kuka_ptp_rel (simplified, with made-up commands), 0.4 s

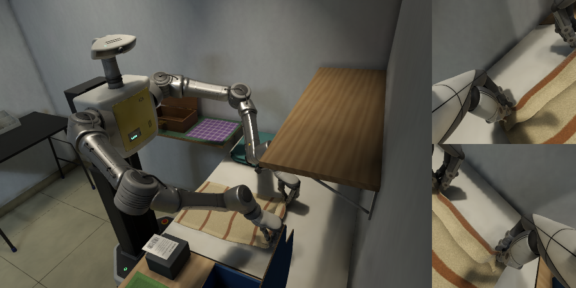R joints 74 39 -101 84 39 -38 79, 761 -106 48, 0 1 -100, 97 25 0, 0, tips 17 39 135, 26 54 136, 10 57 137, -12 51 132. L joints 71 40 -96 84 38 -43 80, 761 119 47, 0 0 -100, -99 17 0, 0, tips 17 -43 134, 26 -55 136, 5 -54 135, -11 -51 131. Torso joints 727. Base. Camera 973 -794 904, -43 74 -52, 89 45 -10

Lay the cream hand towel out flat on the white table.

R: PTP_REL {A1 0.00, A2 0.08, A3 0.03, A4 0.17, A5 -0.12, A6 -0.09, A7 0.10}
R: GRIP(0.0)
L: PTP_REL {A1 0.00, A2 0.08, A3 0.02, A4 0.17, A5 -0.11, A6 -0.08, A7 0.09}
L: GRIP(0.2)
SET_base({forward 29.7, left 0.0, turn_left 0.11})
